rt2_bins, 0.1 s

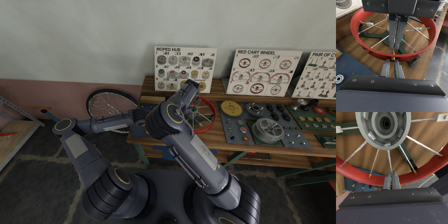R 481 -13 81, -14 25 -96, -87 -50 0, 2. L 457 32 61, 38 -65 -66, -86 -50 0, 12. Base. Head 5 52. Camera 48 8 681, 61 5 -79, 9 -100 0

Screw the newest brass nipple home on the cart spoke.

0 128 128 128 128 128 128 255 126 128 132 128 128 128 226 128 128 128 128 128
